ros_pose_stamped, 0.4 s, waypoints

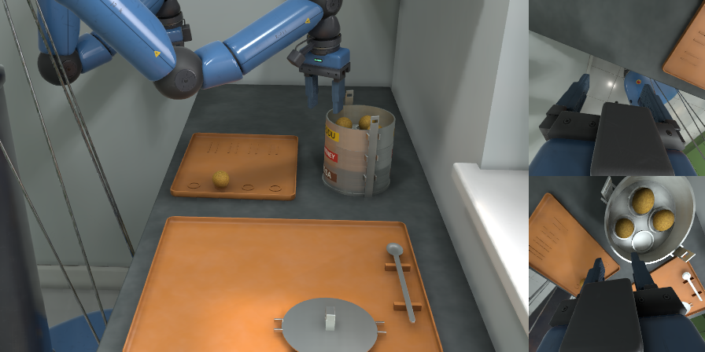R 605 -43 1007, 8 8 -99, 76 -65 1, 50. L 303 356 967, 14 9 -99, 1 -100 -9, 94. Base. Camera 308 -1314 1494, 12 88 -45, 99 -13 0
right_pose: {position: {x: 0.6046, y: -0.0432, z: 1.0074}, orientation: {x: -0.906, y: -0.420, z: -0.053, w: 0.017}}
right_gripper: {position: 0.0495}
left_pose: {position: {x: 0.3028, y: 0.3562, z: 0.9673}, orientation: {x: -0.996, y: 0.000, z: -0.073, w: 0.046}}
left_gripper: {position: 0.0940}
base: {forward: 0.0000, left: 0.0000, turn_left: 0.000}

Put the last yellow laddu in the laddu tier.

right_pose: {position: {x: 0.4715, y: -0.0533, z: 0.9532}, orientation: {x: -0.906, y: -0.421, z: -0.043, w: 0.008}}
left_pose: {position: {x: 0.3028, y: 0.3563, z: 0.9673}, orientation: {x: -0.996, y: 0.000, z: -0.073, w: 0.046}}
base: {forward: -0.0001, left: -0.0002, turn_left: 0.000}
